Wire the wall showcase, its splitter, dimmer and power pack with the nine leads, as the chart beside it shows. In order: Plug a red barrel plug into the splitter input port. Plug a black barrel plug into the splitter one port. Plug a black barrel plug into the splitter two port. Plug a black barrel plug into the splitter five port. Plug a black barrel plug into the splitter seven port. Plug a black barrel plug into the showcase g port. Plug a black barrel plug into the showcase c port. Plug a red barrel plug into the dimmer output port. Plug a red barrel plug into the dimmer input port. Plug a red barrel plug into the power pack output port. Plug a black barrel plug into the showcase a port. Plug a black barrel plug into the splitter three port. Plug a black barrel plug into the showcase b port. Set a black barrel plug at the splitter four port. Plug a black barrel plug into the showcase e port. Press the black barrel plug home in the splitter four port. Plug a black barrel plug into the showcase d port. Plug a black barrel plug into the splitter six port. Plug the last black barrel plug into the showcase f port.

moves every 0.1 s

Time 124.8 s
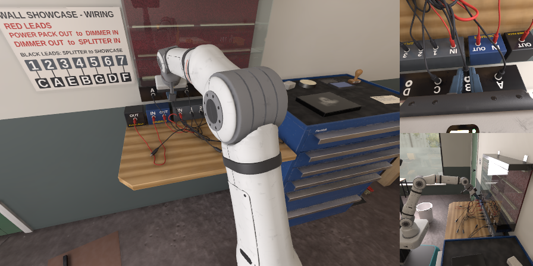C537 R467580428485579559403500476012e512530308

hold
hold
R499499504501500500500
R498499508502500500500
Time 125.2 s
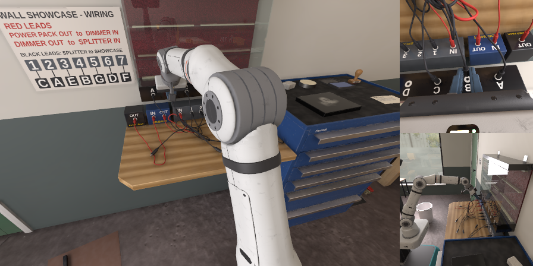C537 R467581429485579560403500476012e512530308

R497499510502500500500
R497499510
R498499509
R498500509
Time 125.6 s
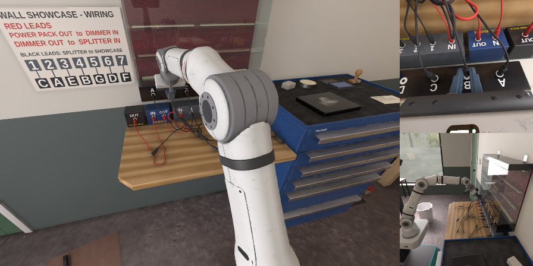C537 R466580433485578561403500476012e511532311

R498500509
R497499510501500501500
R497499510
hold
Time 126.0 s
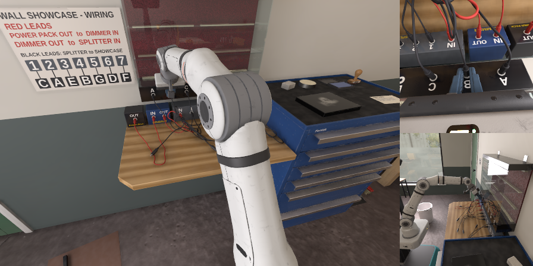C536 R465580435485579560403500476012e510533314

R498499506
hold
hold
R499500502
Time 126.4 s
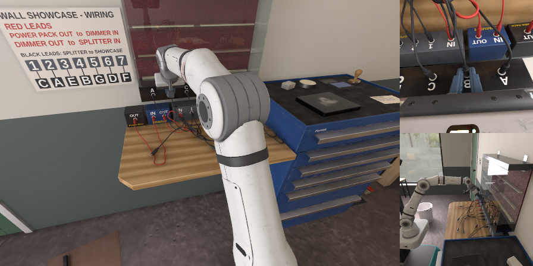C536 R465580435485579560403500477012e510534315

R500500500
R500500499
R500499499501500500500
hold
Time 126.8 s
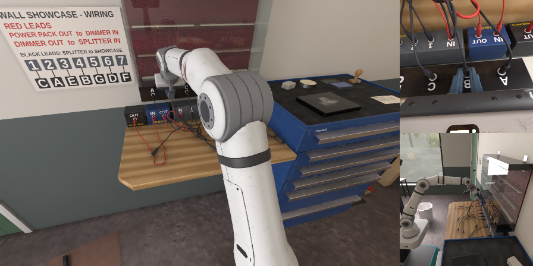C537 R465580435485578561403500477012e510533313

hold
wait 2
R500499499500500500511
hold
hold
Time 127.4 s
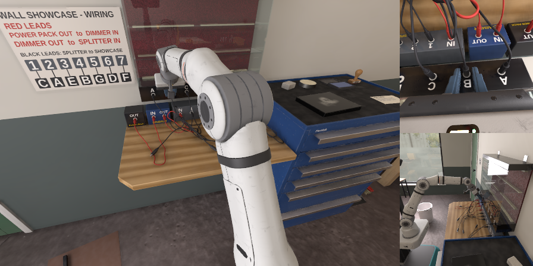C537 R465580435485578561403500477023e510533313

hold
hold
hold
R501495496
R502489490500499500500
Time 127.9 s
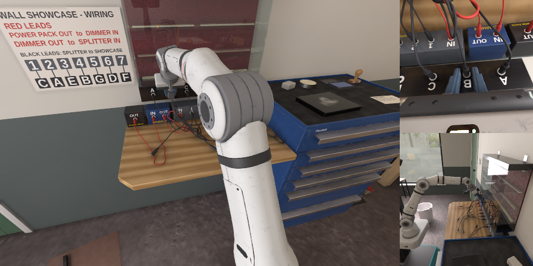C537 R465580434485578561403500477023e511532312

R505479478500497500500
R507474468500492500500
R507477456499481500500
R507486449499470500500
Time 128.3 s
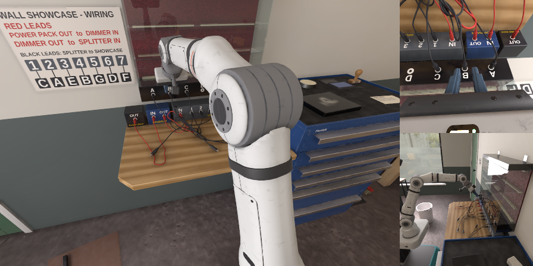C537 R468571422478578559407500464023e516526302

R506494445499463499500
R505498443499459499500
R499500446498457499500
R492500451498457499500
